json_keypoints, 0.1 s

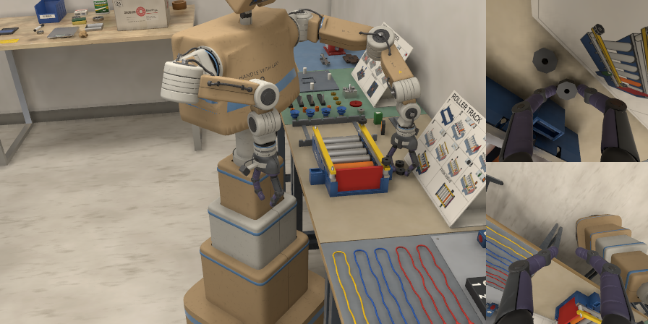R 342 -328 185, 0 0 -100, -98 18 0, 27, tips 0 -22 146, 0 21 147. L 461 277 17, -1 -1 -100, 100 -2 -1, 31, tips 0 24 146, 0 -24 147. Base. Camera 1089 -1250 995, -58 64 -50, 76 64 -5
{"right": {"points": [341.6, -327.9, 305.3, 365.0, -332.0, 185.3, 318.6, -323.4, 185.3], "thumb": [0.0, -22.3, 145.8], "index": [0.0, 21.5, 146.7]}, "left": {"points": [461.7, 278.1, 137.3, 486.8, 276.9, 17.2, 435.4, 278.1, 17.5], "thumb": [0.0, 24.2, 145.9], "index": [0.0, -23.8, 147.0]}, "base": [0.0, 0.0, 0.000]}

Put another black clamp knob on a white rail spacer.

{"right": {"points": [341.7, -327.8, 305.3, 365.1, -331.9, 185.3, 318.7, -323.3, 185.3], "thumb": [0.0, -22.5, 146.2]}, "left": {"points": [462.0, 278.4, 137.1, 478.0, 277.4, 17.0, 444.8, 278.2, 17.2], "thumb": [0.0, 8.1, 139.9], "index": [0.0, 1.5, 136.4]}}
